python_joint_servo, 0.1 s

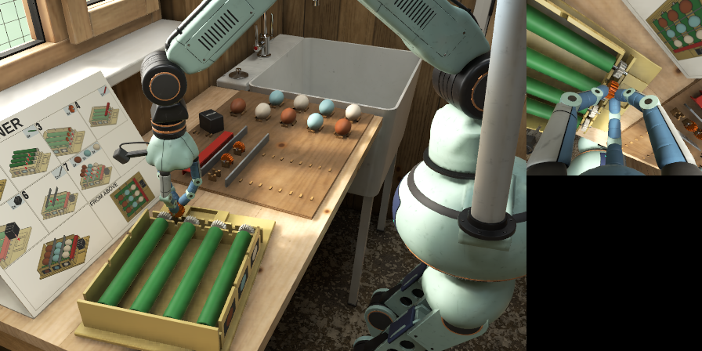R joints -34 38 88 -6 48 118, 455 312 88, 0 -1 -100, 18 -98 1, 8, tips 0 -18 148, 7 5 147, -7 5 147. Torso joints 291. Base. Camera -12 955 650, 34 -77 -55, -91 -41 0
arm.servo_j([-0.593, 0.665, 1.537, -0.102, 0.846, 2.051])
arm.gripper.move(0.008)
arm.move_thumb(0.000, -0.018, 0.148)
arm.move_index(0.007, 0.005, 0.147)
arm.move_middle(-0.007, 0.005, 0.147)
torso.move(0.291)
base.move(0.000, 0.000, 0.000)

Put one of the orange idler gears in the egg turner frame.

arm.servo_j([-0.592, 0.671, 1.537, -0.102, 0.839, 2.050])
arm.gripper.move(0.000)
arm.move_thumb(0.000, -0.011, 0.146)
arm.move_index(0.004, 0.001, 0.144)
arm.move_middle(-0.004, 0.001, 0.145)
